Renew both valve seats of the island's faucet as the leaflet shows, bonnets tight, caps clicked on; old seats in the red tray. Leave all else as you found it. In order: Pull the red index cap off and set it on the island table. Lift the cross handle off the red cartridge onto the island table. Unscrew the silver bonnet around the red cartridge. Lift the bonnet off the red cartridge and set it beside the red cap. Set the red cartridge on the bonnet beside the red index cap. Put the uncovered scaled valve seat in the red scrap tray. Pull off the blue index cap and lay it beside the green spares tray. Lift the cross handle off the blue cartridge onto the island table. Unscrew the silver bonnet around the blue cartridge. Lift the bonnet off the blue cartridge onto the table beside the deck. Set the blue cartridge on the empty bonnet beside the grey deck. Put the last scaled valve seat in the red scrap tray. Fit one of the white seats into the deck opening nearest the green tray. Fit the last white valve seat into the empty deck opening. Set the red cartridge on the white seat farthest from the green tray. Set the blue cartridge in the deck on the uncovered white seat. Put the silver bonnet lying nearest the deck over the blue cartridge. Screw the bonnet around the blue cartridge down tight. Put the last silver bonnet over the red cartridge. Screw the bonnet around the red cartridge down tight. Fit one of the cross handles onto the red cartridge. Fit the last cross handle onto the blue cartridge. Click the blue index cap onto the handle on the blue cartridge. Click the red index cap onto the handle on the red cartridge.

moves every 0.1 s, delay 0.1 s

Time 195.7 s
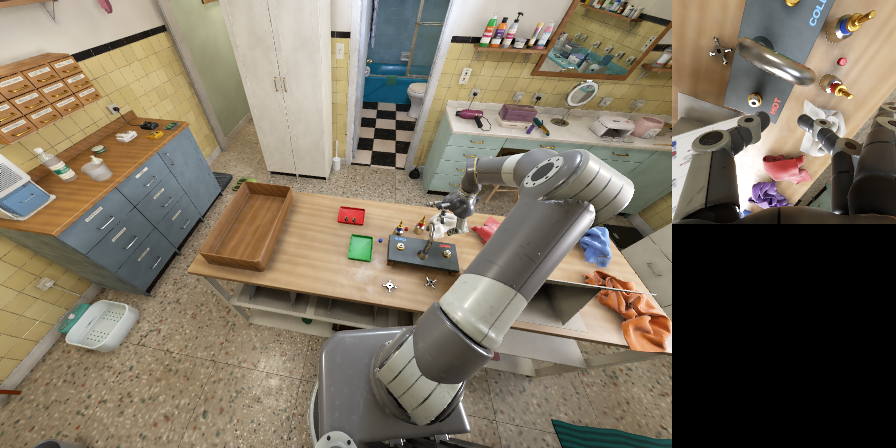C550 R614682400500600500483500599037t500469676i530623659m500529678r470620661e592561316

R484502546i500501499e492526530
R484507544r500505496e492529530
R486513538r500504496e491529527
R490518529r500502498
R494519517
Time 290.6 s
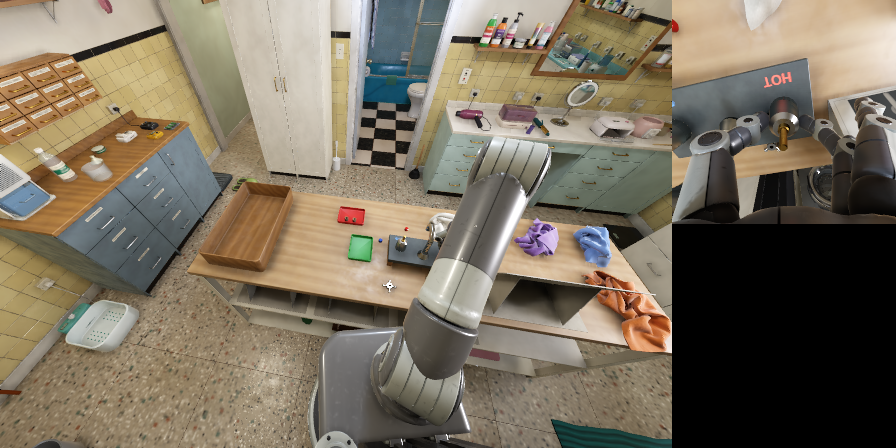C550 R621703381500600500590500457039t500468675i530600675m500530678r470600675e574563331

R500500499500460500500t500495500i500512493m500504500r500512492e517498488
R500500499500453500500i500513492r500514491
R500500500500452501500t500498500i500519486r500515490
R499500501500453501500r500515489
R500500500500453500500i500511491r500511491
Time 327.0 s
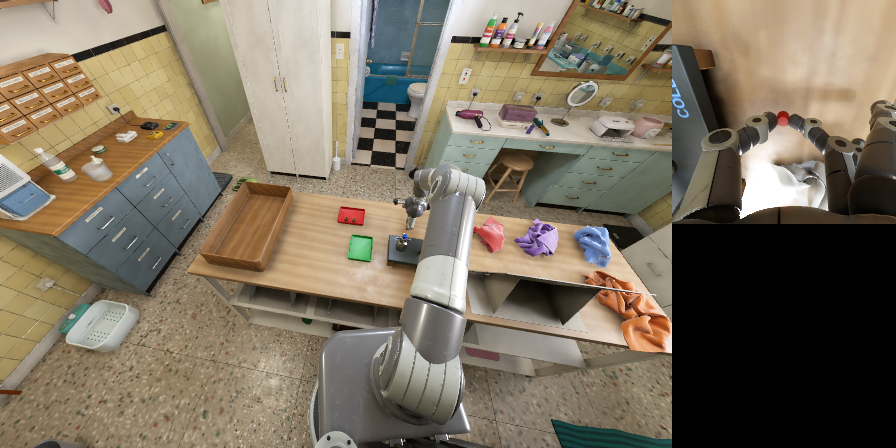C551 R590716429500600500525500597013t500479676i530614666m500516678r470610669e571592349

R506451490i500492505r500497502
R508452487r500496502
R510454483i500494503r500496502
R513456479
R515457477i500495502r500496502e506469475
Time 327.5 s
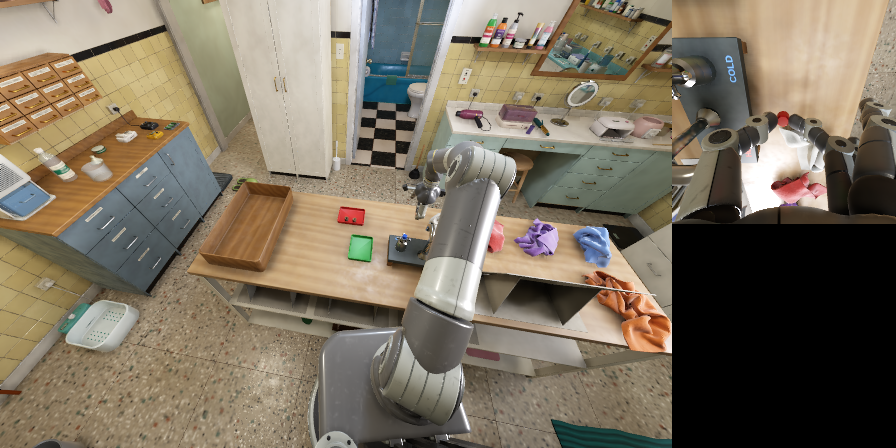C551 R595690422500600500525499597013t500479676i530603672m500516678r470605672e571572339

R518461473i500495502r500495503
R520465470499501500500i500495502r500495503
R521469467
R523474464
R526482461
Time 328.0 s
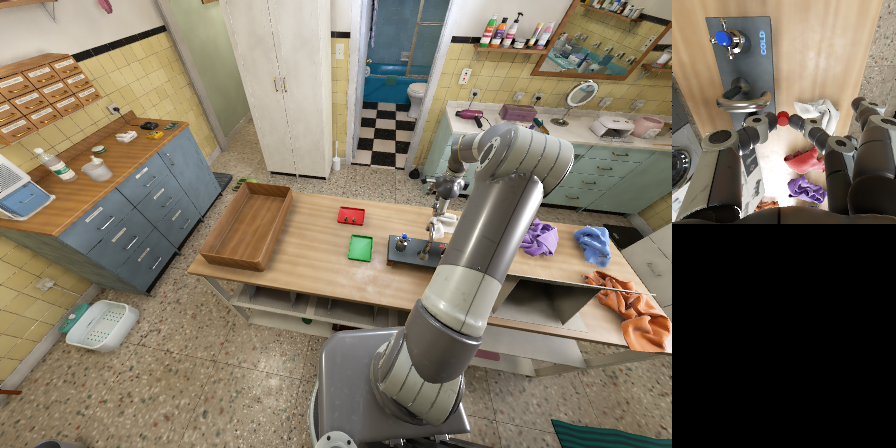C550 R604669407501600501526499597013t500479676i530596676m500516678r470599675e573555324

R527491459
R525504461
R523516466
R517526475
R511531484
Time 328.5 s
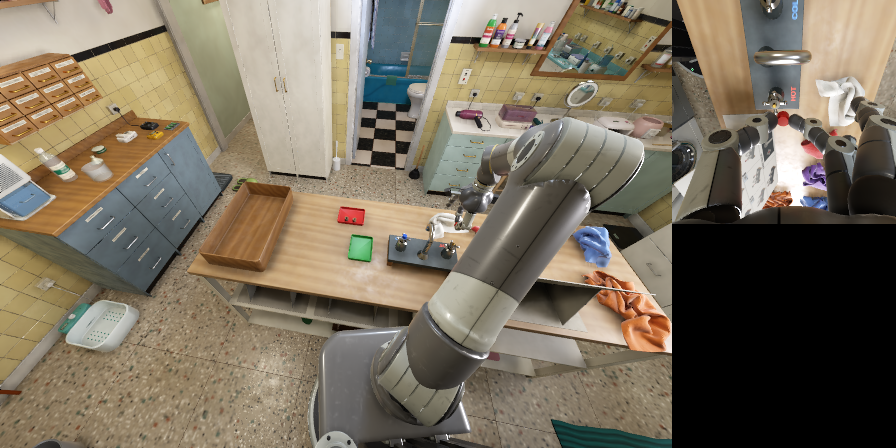C550 R618667386500600500526500597013t500479676i530595676m500516678r470599675e577547312

R505527492
R501520497
R500512499
R500507500
R500503500
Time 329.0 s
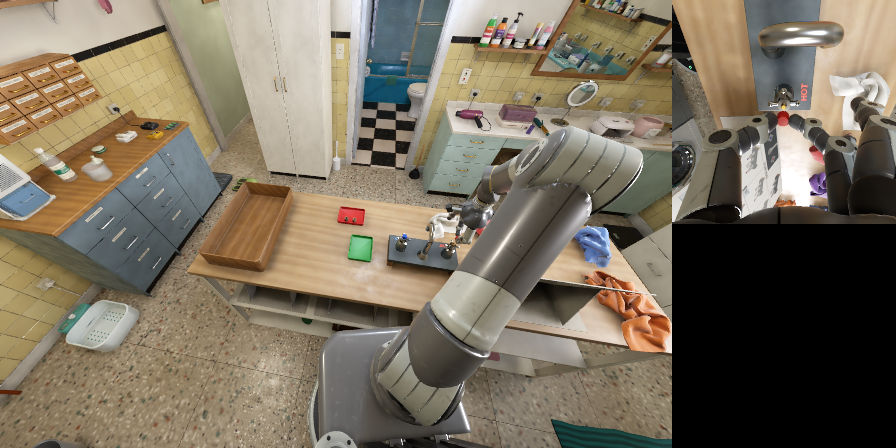C550 R621680381500600500526500596013t500479676i530595676m500516678r470599675e581551314

R500501500
hold
hold
R499507501t500511496i500501500m500484494r500501499
R498514501t500514495m500480492
R499517501i500499500r500500499
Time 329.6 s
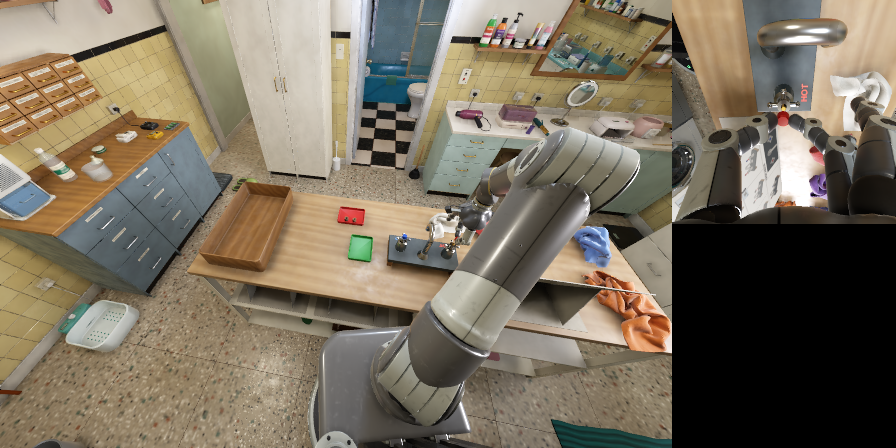C550 R621682382500600500526500596013t500480676i530596676m500516678r470599675e582552315

R500515500r500498501
R500511499r500497501
R500507500r500496501
R500506500
R500505500
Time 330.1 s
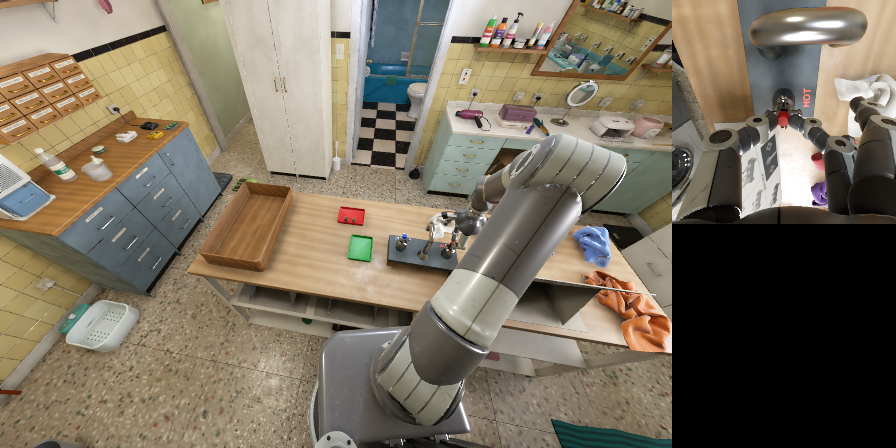C550 R621689382500600500526500596012t500480676i530594676m500516678r470596676e583555317

R499506500
R500507500
hold
hold
R499503500t500510496m500485494
R499501500t500503499m500495498
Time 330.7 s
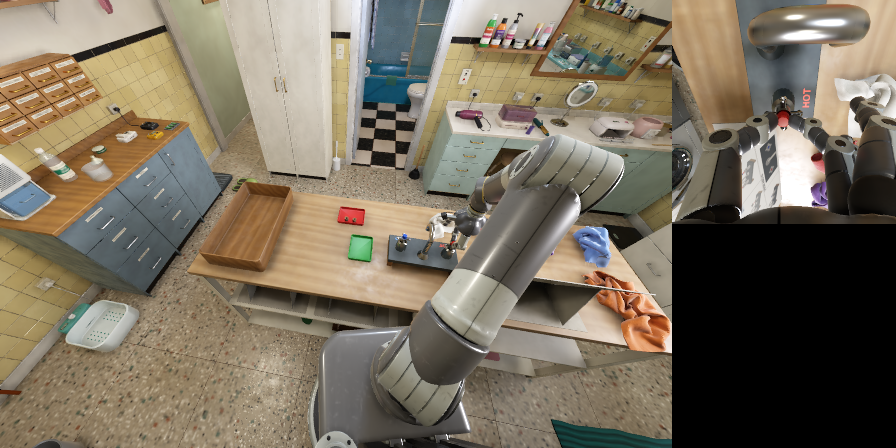C550 R621690382501600500526500596012t500480676i530594676m500516678r470594676e584556318

R500501500t500499500m500501500
R500499500t500498500m500502500
R499491500t500497500m500503500
R499479499t500496500m500504500
R498465495t500488500i500514493m500513500r500513493e494482483
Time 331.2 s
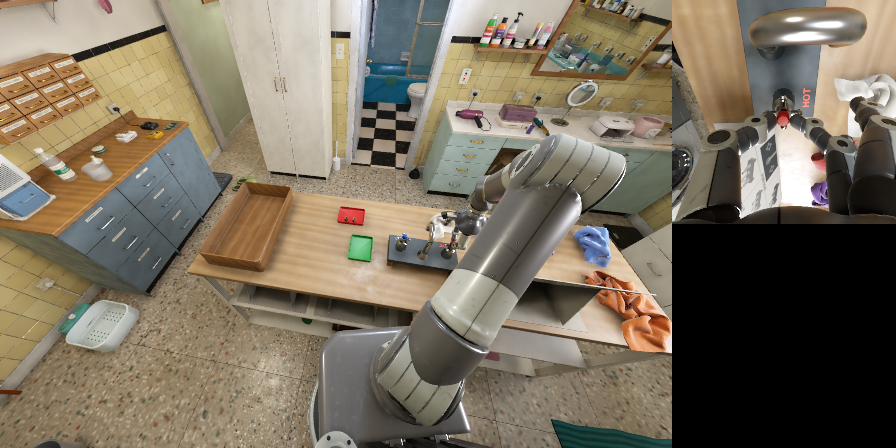C551 R621688382500600500526500596017t500478676i530594676m500518678r470594676e583554317

R497456490t500481500i500520489m500520500r500517491e490477477
R495459484t500483500m500518500r500522487
R493467480i500515490
R493479479i500511492r500511493
R493490482i500509493r500508494
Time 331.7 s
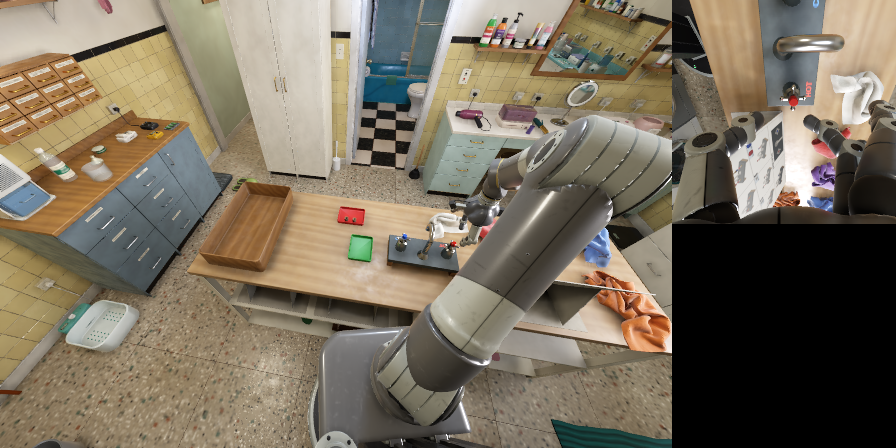C550 R619668375501600500526499597056t500459676i530615665m500539678r470616664e576542305

R496499489i500505495r500506495
R499503496i500503497
R500504499r500504496
hold
hold
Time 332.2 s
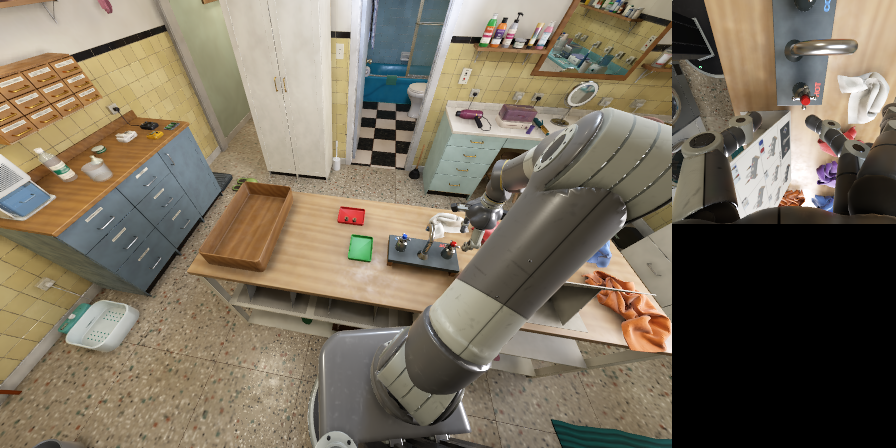C550 R617666370500600500526500596059t500457676i530624657m500540678r470622660e574539302

R500499500r500504496
hold
hold
Rr500503497
hold
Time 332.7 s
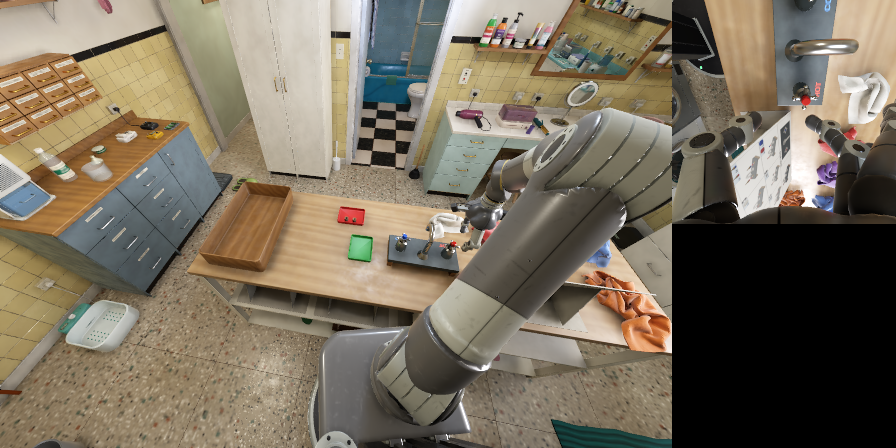C550 R617666370500600500526500596059t500457676i530624657m500540678r470622659e574539302

hold
Rr500503497
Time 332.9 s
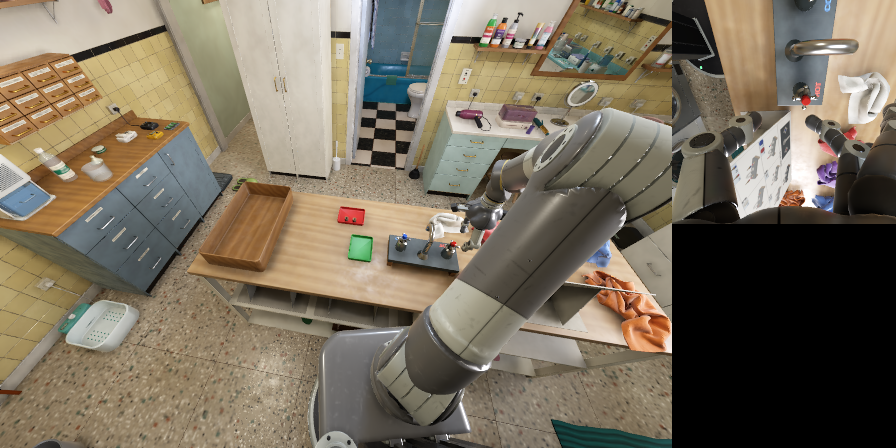C550 R617666370500600500526500596059t500457676i530624657m500540678r470622660e574539302

hold
hold
Rr500503497
hold
hold
Rr500503497
hold
Rr500503497
Rr500503497
Rr500506494
done
